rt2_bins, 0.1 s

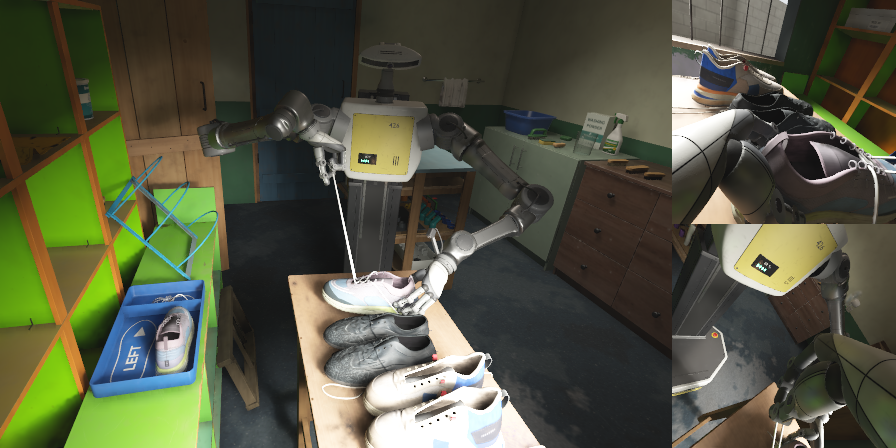R 436 -152 501, 19 15 -97, -61 79 0, 0, tips 16 37 136, 22 44 121, 7 47 80, -11 43 72. L 644 67 244, 2 -77 -63, -100 -3 0, 65, tips 11 -5 134, 29 -86 136, 7 -88 136, -11 -91 131. Base. Camera 1520 -60 869, -90 -6 -43, -9 100 5

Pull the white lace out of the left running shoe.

0 128 128 128 128 128 128 255 128 128 128 128 128 128 128 128 128 128 128 128 128 128 128 128 128 128 130 128 128 128 128 128 128 128 128 128 128 128 128 128 128 128
